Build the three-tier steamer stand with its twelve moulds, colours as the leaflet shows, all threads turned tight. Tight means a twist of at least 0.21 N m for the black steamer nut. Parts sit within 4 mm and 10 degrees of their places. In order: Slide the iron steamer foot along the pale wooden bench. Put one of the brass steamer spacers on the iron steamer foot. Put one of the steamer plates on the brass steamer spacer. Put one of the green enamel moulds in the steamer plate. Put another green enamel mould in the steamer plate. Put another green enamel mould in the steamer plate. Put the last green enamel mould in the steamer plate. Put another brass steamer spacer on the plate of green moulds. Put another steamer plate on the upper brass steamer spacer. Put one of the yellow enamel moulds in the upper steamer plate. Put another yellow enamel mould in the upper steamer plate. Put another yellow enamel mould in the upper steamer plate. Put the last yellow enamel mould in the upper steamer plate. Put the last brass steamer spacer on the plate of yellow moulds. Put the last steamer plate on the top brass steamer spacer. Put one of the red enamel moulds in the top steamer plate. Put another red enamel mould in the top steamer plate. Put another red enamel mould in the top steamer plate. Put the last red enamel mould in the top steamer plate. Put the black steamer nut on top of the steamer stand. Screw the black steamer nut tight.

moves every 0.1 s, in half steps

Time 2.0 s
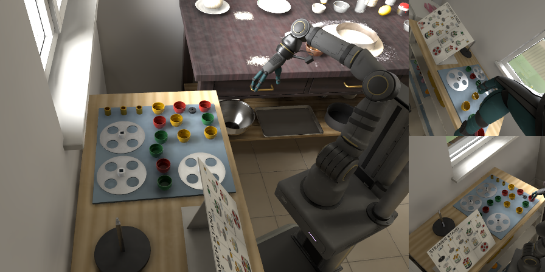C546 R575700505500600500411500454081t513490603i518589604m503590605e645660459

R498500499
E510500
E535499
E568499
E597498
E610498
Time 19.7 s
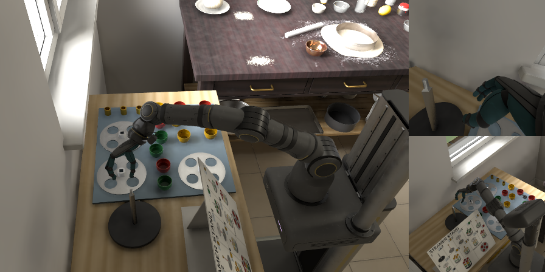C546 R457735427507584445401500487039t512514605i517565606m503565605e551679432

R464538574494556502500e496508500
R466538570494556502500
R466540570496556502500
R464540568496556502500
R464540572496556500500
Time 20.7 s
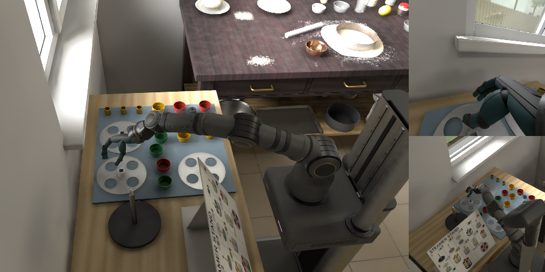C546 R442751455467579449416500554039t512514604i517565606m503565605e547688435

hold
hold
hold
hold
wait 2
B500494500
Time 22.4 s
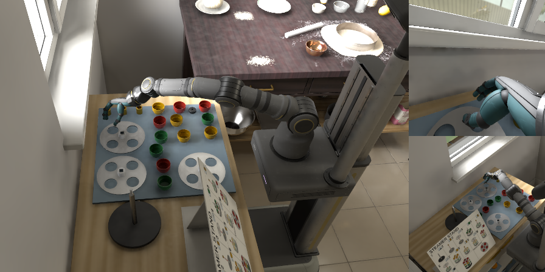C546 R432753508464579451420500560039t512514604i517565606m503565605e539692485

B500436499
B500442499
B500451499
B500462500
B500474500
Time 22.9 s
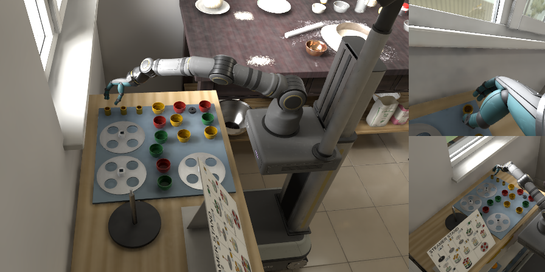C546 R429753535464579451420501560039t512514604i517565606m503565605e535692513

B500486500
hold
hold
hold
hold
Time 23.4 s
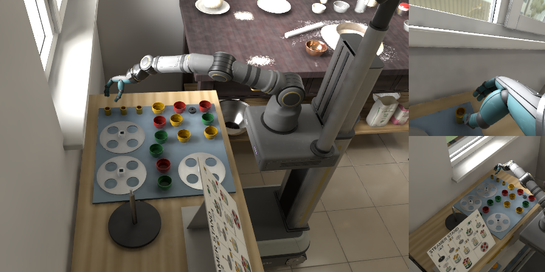C546 R428753539464579451420500560039t512514604i517565606m503565605e534692516

R500502500
R494518492
R488536484
R482552478
R480558476500498500500
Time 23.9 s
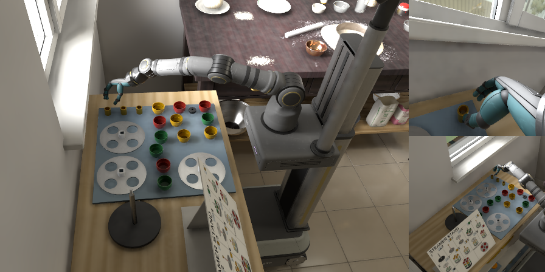C546 R427757537464579451420501560039t512514604i517565606m503565605e534695516

R480556476
R484548480
R488532486
R494518492
hold
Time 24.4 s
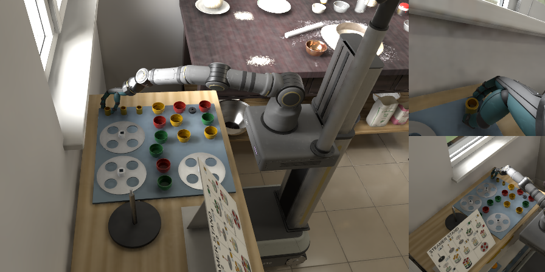C546 R424765534464579451419501559039t512514604i517565606m503565605e532704517

hold
hold
R500500500t500502501i500497500m500497500
R500502500t500508501i500491500m500491500
Rt500512500i500487500m500488500
R500504500t500512500i500489500m500488500
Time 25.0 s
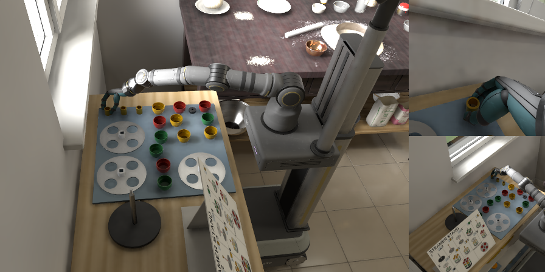C546 R424766534464579451419500559026t512520605i517558606m503558606e532704517

Rt501505499i500496499m501498499
R500504500t501509497i500495497m501499498
R500502500t501514495i500492497m501498498
R500496500
R502470500i499491498m500496499
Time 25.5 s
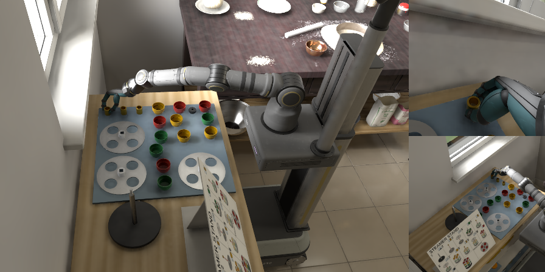C546 R424766534464579451419500559020t513523604i518555605m504556605e532705517

R506442494m500495499
R520416476500494500500
R539404450500486500500
R559408423502474500500e533376450
R575420401502464498500
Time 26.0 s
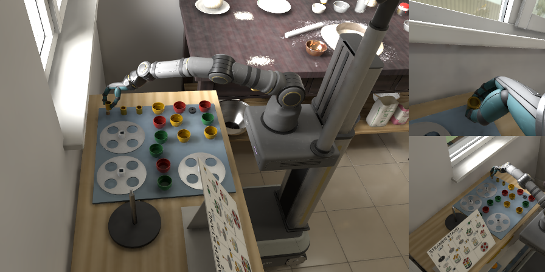C546 R427755530466579450418500557020t512523604i517555605m504556605e535689512

R585434389502454498500
R589442385502448498500
R587448385502446498500
R585450387504444498500
R581452389504442498500
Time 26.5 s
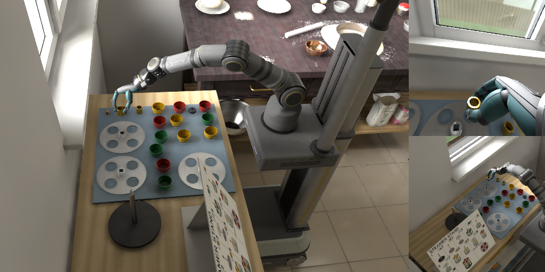C546 R444742507484581443404500527020t512523604i517555605m504556605e544671506

R577452387504442498500
R571452381502442498500e536464474
R564452373502444498500
R552452363502446498500
R542452355502450498500
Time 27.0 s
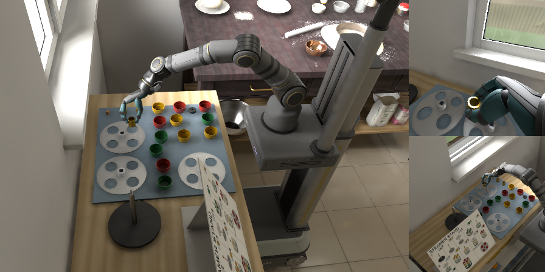C546 R458733484505582443400500491020t512523604i517555605m504556605e551664501

R530454350502460498500
R522456348502472498500
R516456348
R514456348500492500500t502513497m500495498
R514456346e519508442
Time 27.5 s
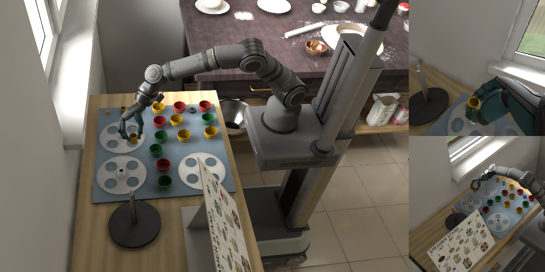C546 R462725455517583446404502473020t512523604i517555605m504556605e554663493

R512456346
R512458350
R512460358
R512464372
R511468388
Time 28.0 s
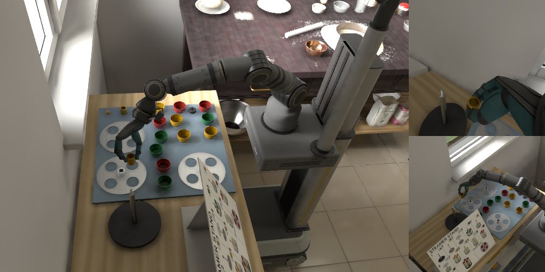C546 R464718430517583446404501472020t513523604i517555605m504556605e556667482

R509474408
R507482426
R503488452
hold
R500496492
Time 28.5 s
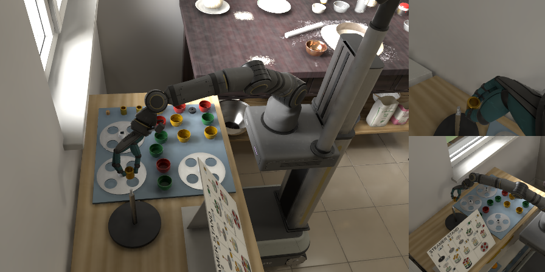C546 R466714414517583446404501472020t513523604i517555605m504556605e555672477

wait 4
R500498504
hold
hold
hold
R502500492
R506502480498500502500
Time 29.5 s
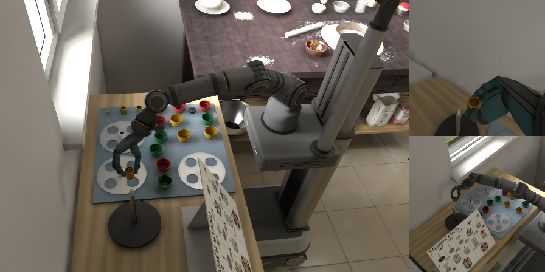C546 R466714413517582446404501472020t513523604i517555605m504556605e555672477

R508502470496500502500
R510504466
R508504470496500502500
R508506476
R504508484
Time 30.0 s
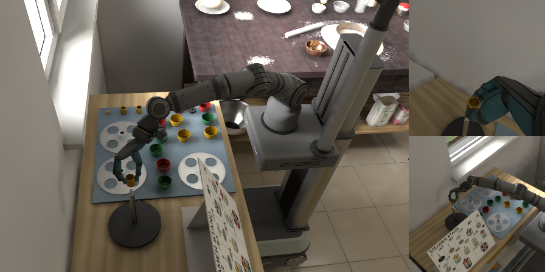C546 R467715407516582444404499472020t513523604i517555605m504556605e556673475

R502510490
R502516496
R502522500
R502526502
R500528502
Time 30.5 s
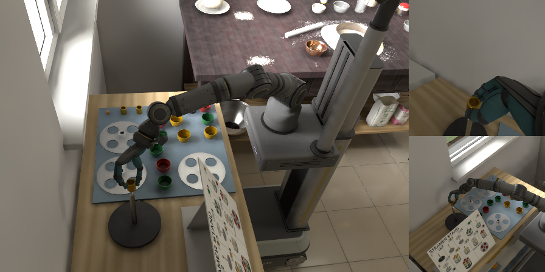C546 R468718405516581444404499472020t513523604i517555605m504556605e556674474

R500528502
R500528502
R500528502
R500528504
R500536504
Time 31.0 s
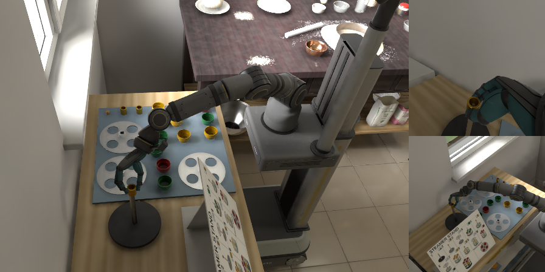C546 R468724405516581444404499472020t513523604i517555605m504556605e555675474

R498544504e498512494
R500560502
R500572502
R500592504
R502608504
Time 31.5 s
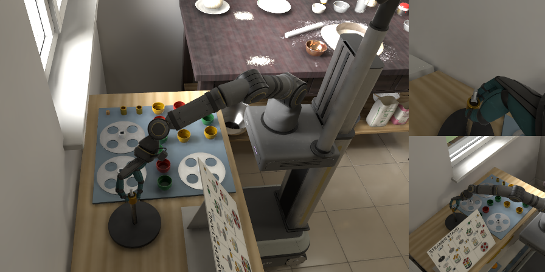C546 R468734405516581444404499472020t513523604i517555605m504556605e553678473

R502622504
R502624504
R502610504
R500590504
R502566504t500512497i500490497m500495498
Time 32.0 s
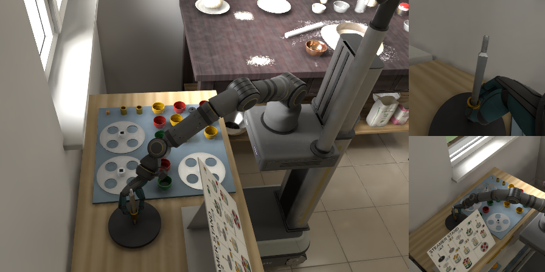C546 R468757405516581444404499472020t513523604i517556606m504556605e548687474

R502546504
R502530504
R502518502
R500512502
hold
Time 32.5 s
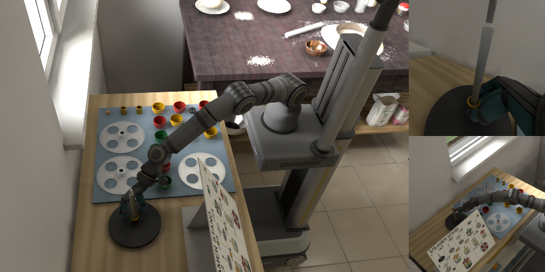C546 R468764405516581444404499472020t513524604i518556606m503556605e546691474

hold
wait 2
R502500504t500506499i500495499m500497499
Rt500501500i500499500m500499500
R502498504t500499500i500501500m500501500e504498496
R500492504t500498500i500501500m500502500e506496496
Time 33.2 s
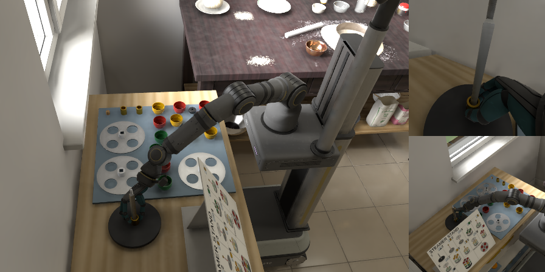C546 R468765406516581444404499472022t513523605i518557606m503557605e546691474

R496476516t500498500i500502500m500502500e506482502
R490458534t500497500i500502500m500503500e504466514
R483444566498504500500t500492500i499509499m500508500e502444530
R477440598498508500500t500492500i499509499e503434542
R472448624500512500500i499506499e501432554
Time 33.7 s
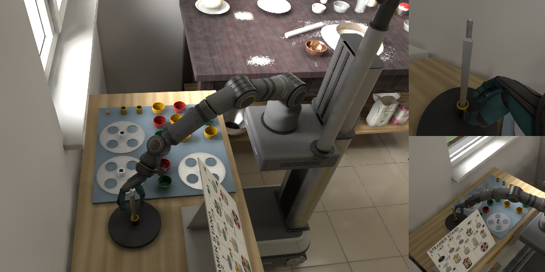C546 R466758413515581444404499473037t513516605i518565605m503565605e547685477

R470460640500514500500i500501500e499438558
R468472650500518498500
R468482654500522498500t500499500
R468488656498524498500
R468494656498526498500
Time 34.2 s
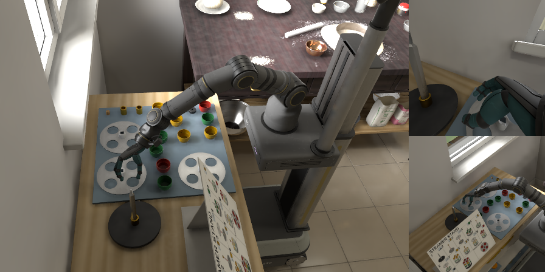C546 R460752440508581442401499485041t512513605i518566605m503566605e546674488

R468496656500526498500
R468498656500526498500
R470500656500526498500e495492544
R468498656498526500500
R468498656500526500500
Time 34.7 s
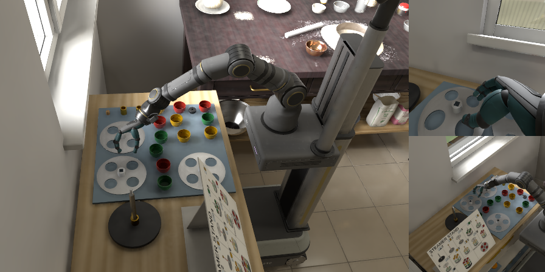C546 R453752470499580441400500502041t512513605i518566605m503566605e545672498

R468498654500526500500
R470500650500522498500
R470504642500520498500
R472508628498516500500
R475516610500512500500
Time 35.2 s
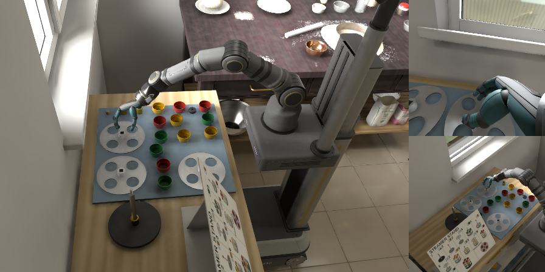C546 R448752495491580441401501516041t512513605i518566605m503566605e542674507

R481528580
R487538550500504500500
R492532524
hold
hold
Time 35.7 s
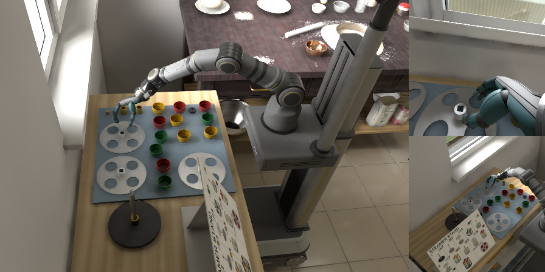C546 R445757508489580441402501520041t512513605i518566605m503566605e539679512

hold
hold
hold
hold
R500500498
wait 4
R500510490
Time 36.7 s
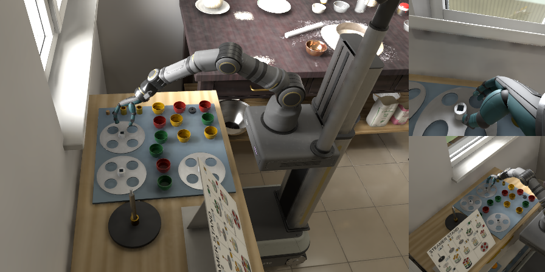C546 R445758508488580441402501520041t512513605i518566605m503566605e539679512

R498520482
R498532472
R496536468e492520482
R496534470
R496528474
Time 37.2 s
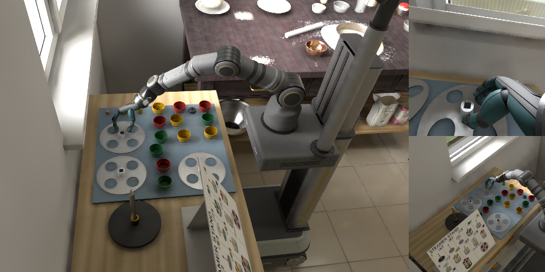C546 R444763503489580441402501520041t512513605i518566605m503566605e537682510

R498520484
R500510490
hold
hold
hold
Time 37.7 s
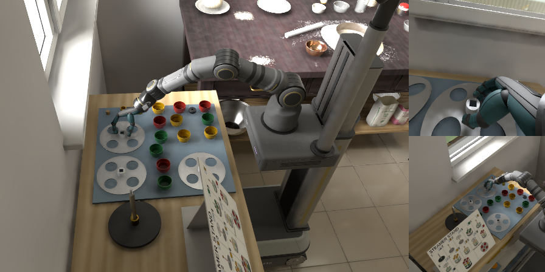C546 R444765501488580441402501520041t512513605i518566605m503566605e537684509

hold
R500500502t500506500i500494500m500494500
R500502502t500511500i500489500m500489500
Rt500512500i500488500m500488500
R500504500t500503500i500496500m500497500
Rt501504499i500497499m500500499
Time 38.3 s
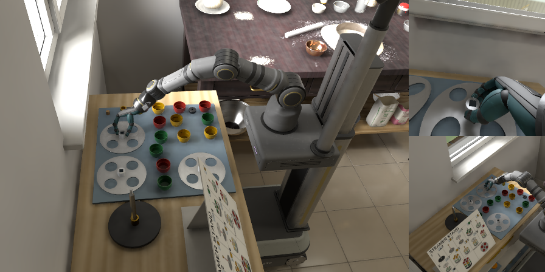C546 R444766501488580441402501520024t512521605i518558606m503557606e537684509

R500504500t501509497i500494498m501499498
R500502500t501512496i499492497m501496498
R500496500t501511497
R500472500t501512497i499491498m500495499
R502444494
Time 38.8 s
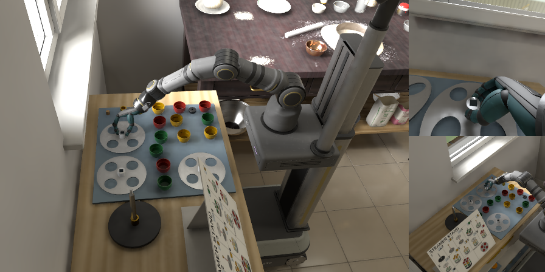C546 R444765501489580441402501520023t513522604i517557605m504557605e537684509

R510414474500498500500
R521396450500494500500
R533396422500488500500
R543404397502482500500
R549416383502478500500
